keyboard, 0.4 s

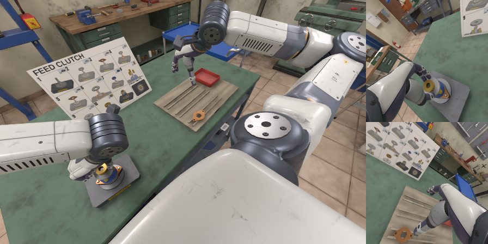R 4 317 488, 0 100 0, -62 0 79, 96, tips 15 -12 123, 23 106 124, 6 106 125, -10 40 66, -21 39 60. L -260 433 159, -1 100 0, 99 1 11, 37, tips 15 -20 124, 24 -72 126, 6 -72 126, -10 -42 56, -22 -41 51. Base. Camera 549, 0 78 62, 100 0 0

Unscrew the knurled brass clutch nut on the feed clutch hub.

L> a1 e46 z4 thumb 0 -3 0 index -1 2 0 ring 0 1 5 little 1 1 4
